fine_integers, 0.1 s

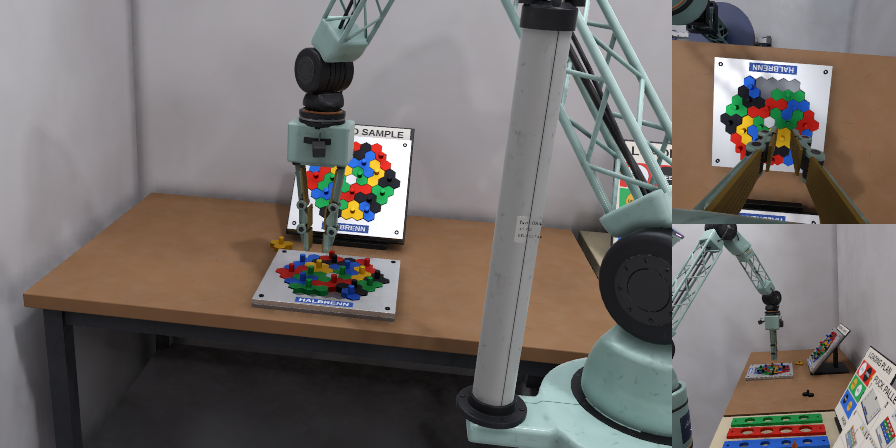R 523 510 91, -2 -1 -100, 7 100 -1, 26. Base. Camera -825 350 609, 94 9 -34, 11 -99 5
52267,50965,9141,-1162,-31219,163,2597,0,0,0

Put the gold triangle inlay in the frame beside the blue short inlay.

57117,55006,9027,-4699,-31090,-56,2651,9,-3,1
